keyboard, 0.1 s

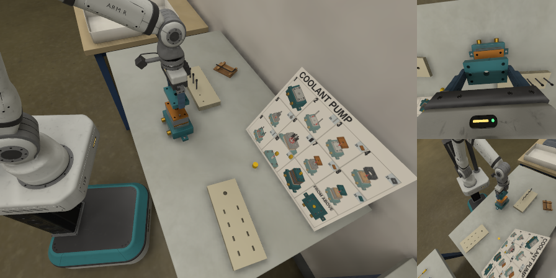R -79 519 527, 1 100 0, -42 1 91, 92. Base. Camera 693, 5 83 56, 100 -5 0

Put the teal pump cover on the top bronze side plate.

> a1 f6 w1 x10
